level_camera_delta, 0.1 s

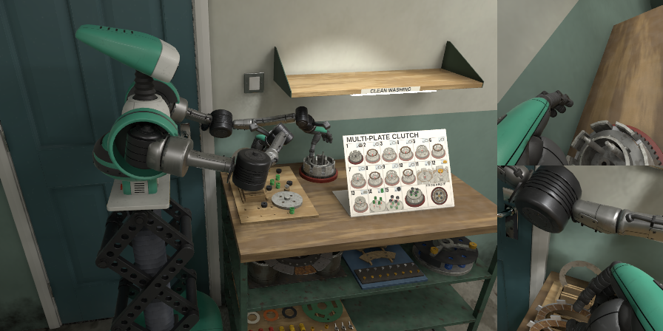R 10 643 1374, -44 89 13, -8 -18 98, 3, tips 15 34 125, 16 60 125, 6 43 74, -10 40 66, -21 39 60. L 312 681 1530, 12 99 6, -65 12 -75, 96, tips 15 30 113, 21 -123 113, 4 -123 114, -13 -124 110, -29 -118 91. Base. Camera 801, 0 44 90, 100 0 0

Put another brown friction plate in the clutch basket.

R499516500500500499501t499501500i500500500m500500500r500500500l500500500 Lt500500500i500499500m500500500r500500500l500498498 B500500500
